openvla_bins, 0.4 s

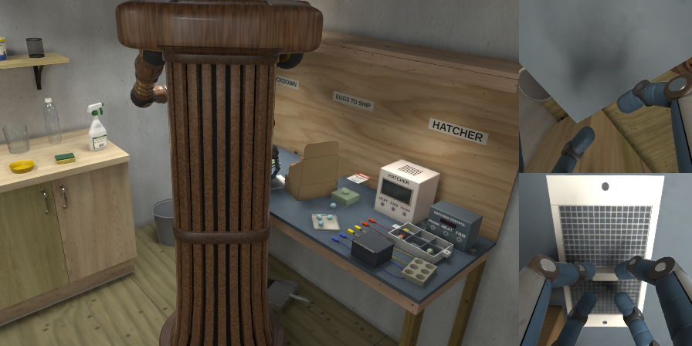R 28 12 2288, -3 91 42, 36 -38 85, 42, tips 0 -31 179, 30 0 179, 0 31 179, -31 0 179. L -284 -217 2457, -3 91 42, 78 28 -56, 46, tips 0 32 163, 144 0 159, 0 -33 163, -146 0 157. Base. Camera 1858, 3 -91 -42

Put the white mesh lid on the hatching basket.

127 144 136 128 128 128 55 128 128 128 128 128 128 128 128 128 128 128 128 128 128 128 128 128 128 60 128 128 128 128 128 128 128 128 128 128 128 128 128 128 128
